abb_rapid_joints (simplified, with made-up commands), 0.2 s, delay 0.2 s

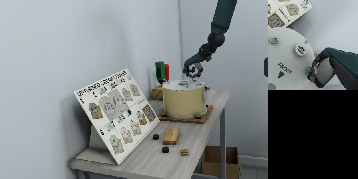R joints 75 28 132 -24 -18, 188 -468 172, -14 -19 -97, 49 -87 10, 0, tips 18 36 106, 19 55 108, 7 44 67. Torso joints 720. Base. Camera 1092 635 499, -44 -86 -25, -87 48 -10
MoveAbsJ [75.1,27.7,132.1,-24.2,-18.3], v10, fine, tool0;
g_MoveTo 0.0;
Set_thumb [17.9,35.5,105.9];
Set_index [18.7,54.8,107.7];
Set_middle [6.8,43.6,67.1];
Set_torso [719.7];
Set_base [0.0,0.0,0.0];

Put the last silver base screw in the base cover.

MoveAbsJ [74.7,28.0,134.2,-29.7,-28.3], v150, fine, tool0;
g_MoveTo 0.3;
Set_thumb [18.1,37.7,104.6];
Set_index [18.8,53.2,106.7];
Set_middle [6.8,44.1,66.9];
